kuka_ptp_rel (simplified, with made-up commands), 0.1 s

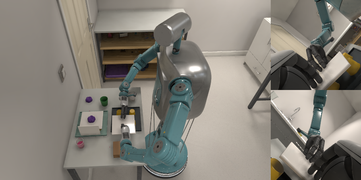R joints 38 27 -71 99 102 -21 -73, 358 89 79, 15 62 -77, -2 78 63, 19, tips 15 24 125, 22 58 126, 4 57 124. L joints 73 68 -118 97 10 46 30, 355 210 77, 19 -60 -78, -2 79 -62, 19, tips 15 -27 125, 20 -61 124, 4 -62 125. Torso joints 378. Base. Camera 311 892 1118, -3 -71 -70, -100 5 -1

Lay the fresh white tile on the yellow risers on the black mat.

R: PTP_REL {A1 -2.39, A2 2.51, A3 2.25, A4 1.26, A5 2.53, A6 -1.31, A7 -3.43}
R: GRIP(3.9)
L: PTP_REL {A1 -0.02, A2 -2.11, A3 -0.70, A4 1.15, A5 2.08, A6 -2.51, A7 -2.21}
L: GRIP(4.1)
